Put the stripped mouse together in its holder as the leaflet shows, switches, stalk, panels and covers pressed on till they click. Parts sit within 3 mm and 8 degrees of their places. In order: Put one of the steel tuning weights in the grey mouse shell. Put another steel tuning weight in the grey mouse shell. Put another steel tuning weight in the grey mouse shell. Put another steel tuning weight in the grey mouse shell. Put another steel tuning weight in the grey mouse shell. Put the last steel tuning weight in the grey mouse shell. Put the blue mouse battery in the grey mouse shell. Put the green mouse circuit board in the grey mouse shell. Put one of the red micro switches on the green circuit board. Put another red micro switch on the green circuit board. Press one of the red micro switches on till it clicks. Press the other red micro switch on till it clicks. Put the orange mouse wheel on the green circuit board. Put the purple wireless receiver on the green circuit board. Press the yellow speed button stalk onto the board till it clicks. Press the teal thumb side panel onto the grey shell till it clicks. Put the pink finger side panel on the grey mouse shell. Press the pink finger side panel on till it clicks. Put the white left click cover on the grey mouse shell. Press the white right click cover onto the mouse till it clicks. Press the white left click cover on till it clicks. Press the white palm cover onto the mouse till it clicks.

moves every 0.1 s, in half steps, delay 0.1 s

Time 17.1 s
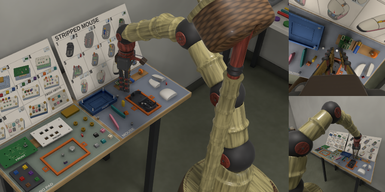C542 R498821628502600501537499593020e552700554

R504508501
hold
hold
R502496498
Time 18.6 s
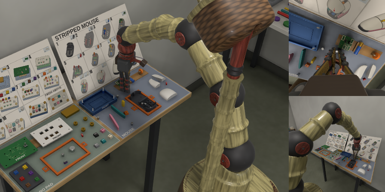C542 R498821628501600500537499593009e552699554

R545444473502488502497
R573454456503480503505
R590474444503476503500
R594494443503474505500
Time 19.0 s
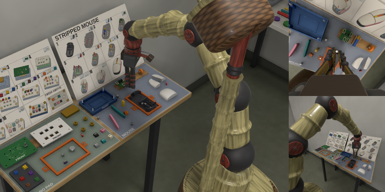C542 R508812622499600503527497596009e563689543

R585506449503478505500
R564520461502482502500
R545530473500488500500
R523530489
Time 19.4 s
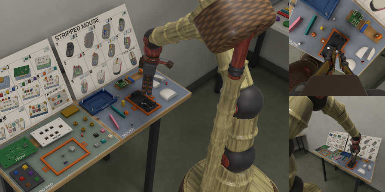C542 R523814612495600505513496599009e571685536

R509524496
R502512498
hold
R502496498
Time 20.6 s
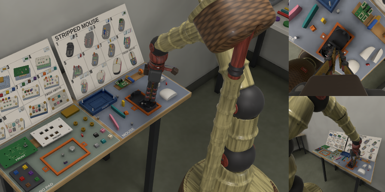C542 R525820612492600503508497600009e571686538

R502502498
R502502498
hold
hold
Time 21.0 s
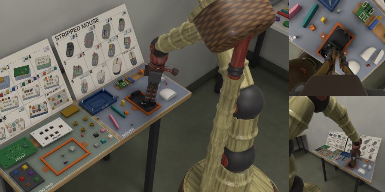C542 R525821612491600503508497600009e571686539

hold
R502496498500500500510
R502498498500500500504
hold
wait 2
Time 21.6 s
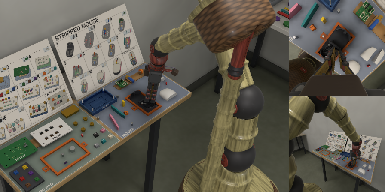C542 R525822612492600503508497600013e571686539

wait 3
R502480500500504500500
R500466500500512500507
R489456502500536498500
R477460503499562496500
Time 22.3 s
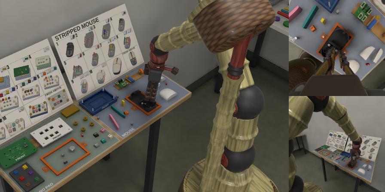C542 R525818612492600504514498599013e572685537

R466468507497576493500
R463480508497578495500
R466490507497578495500
R468490507497580497500
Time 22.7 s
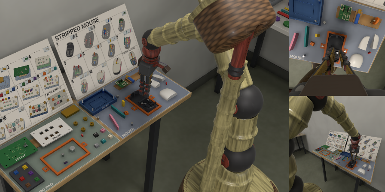C542 R518813613498600505561498579020e568686538

R468492505495580497500
R468494505494580499500
R468496505494578501500
R468496505496578501500
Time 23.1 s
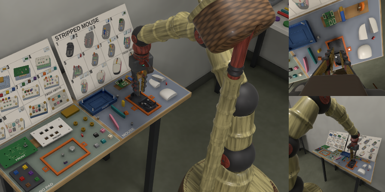C542 R511812614501600501594499535020e562688542

R470496506496578501500
R468498505496580501500
R468498505495580503500
R468498505495580503500
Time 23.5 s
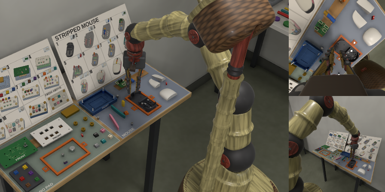C542 R504812616500600497598499481020e559691545

R466496507495578505500
R464498507497578505500
R462502506497578505500
R462508506499576504500
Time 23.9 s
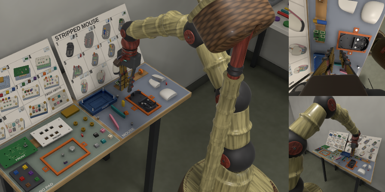C542 R496812617495600495574500433020e556693547

R470522506499564504500
R481534504499546504500
R493534503499524504500
R500524500
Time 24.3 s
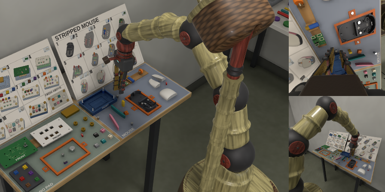C542 R491818618491600496542500409020e553696550

hold
R504500499
hold
hold
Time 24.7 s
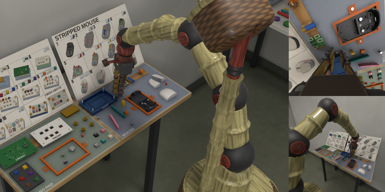C542 R491820618490599497541501409020e553696550

hold
R502500500
R503502503500502500500
R503506503
R503506503
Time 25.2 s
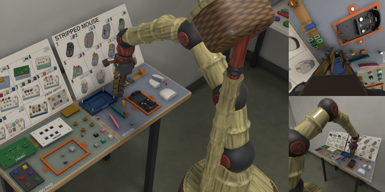C542 R491821619490599497540501408020e553697551

R502508500
R502506498
R502502498
hold
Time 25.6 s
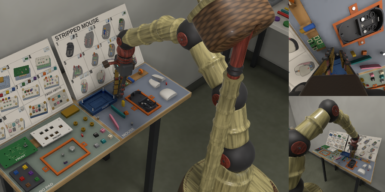C542 R491823619490599497540501408020e552698551

R502496500500500502489
hold
hold
R502496498
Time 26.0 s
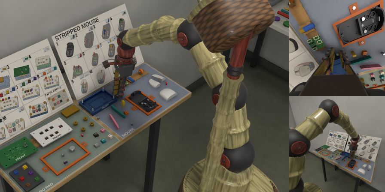C542 R491823619490599496540501408017e553698551

hold
R502496498500500500497
hold
hold
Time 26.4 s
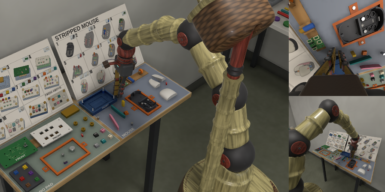C542 R491823619490599496540501408009e553698551

R502480500
R504462499500496500500
R511440498500484500500
R520434492500468500500
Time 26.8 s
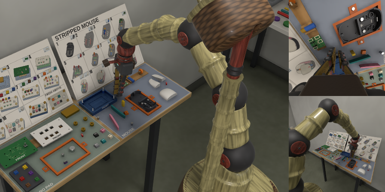C542 R491819619490599496542501409009e554695549

R535448487498446502500
R551472482496428501500
R557494482494418499500
R554496485494416499500
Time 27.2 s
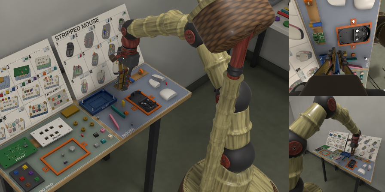C542 R498810616492599492574500433009e559692547

R550496484496416499500
R548496484496416499500
R548498484497416497500
R548498484497416497500
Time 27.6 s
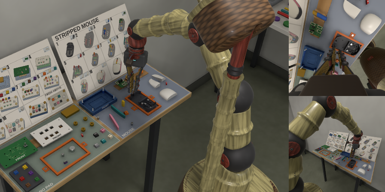C542 R508810613499599487599499485009e561691546

R550498486497416497500
R550500484497416497500
R553506483497414495500
R553512483499416496500
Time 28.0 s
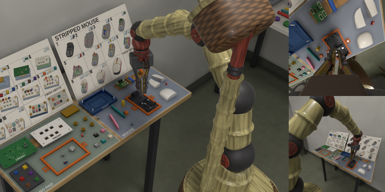C542 R518811610509599487591497542009e563689543

R546526487499426496500
R533536491500440498500
R517536496500464498500
R509526498
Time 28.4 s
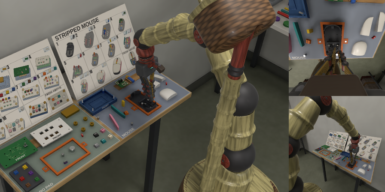C542 R525817608516598493561495579009e564689542

R504512501500498500500
hold
R502496498
hold
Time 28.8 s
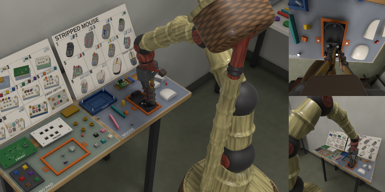C542 R526820608517598494558495581009e563690543

hold
R500502498501502496500
R500504498501502494500
R500504498
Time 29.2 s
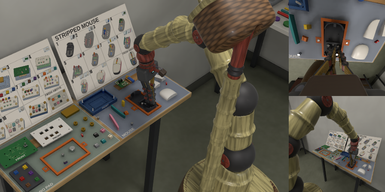C542 R526820607518598494559494580009e562690543

R502500498500500498500
hold
R504500499
hold
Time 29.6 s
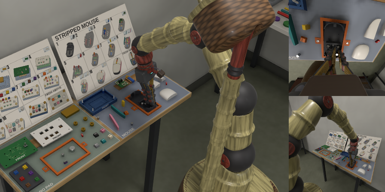C542 R526821607520598494559493580009e562691543

R502502500
hold
R502498498
hold
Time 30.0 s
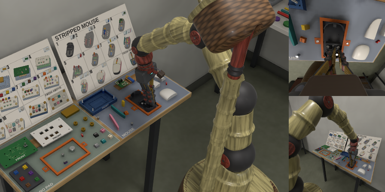C542 R526822607520598494559493580009e561691543

hold
hold
R502498500500500500503
hold
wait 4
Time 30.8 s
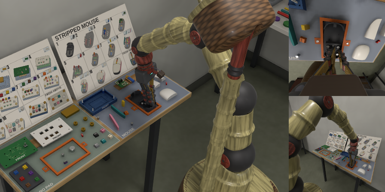C542 R526822607520598494559493580012e561691544

hold
R502482498
R501468496500500500508
R490456481497500497500
R477458462493500494500
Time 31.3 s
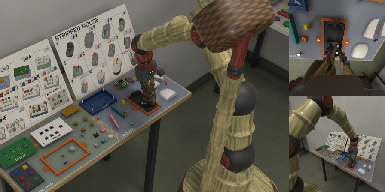C542 R525817606520598493559493580020e562689541

R462468441488498489500
R451484424485498486500
R445494414483498484500
R443498414481500484500
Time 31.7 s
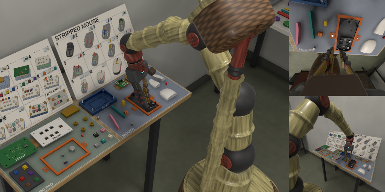C542 R516813592529595485557495582020e556690539

R450500420483500486500
R457506431486500489500
R469512446489500494500
R479522463491500494500
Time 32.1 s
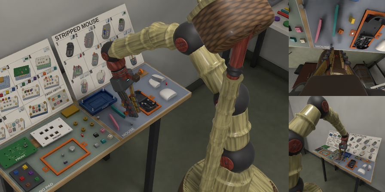C542 R506815578537590477557498582020e547693538

R492524480
R497520493
hold
R502500500
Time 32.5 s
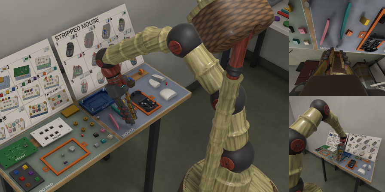C542 R504819576538589475557499582020e544696539

hold
hold
R502508500
R504520499
R504520499
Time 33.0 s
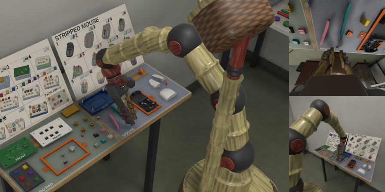C542 R504820576538589475557499582020e543697540

R502510500
R502502500
hold
hold
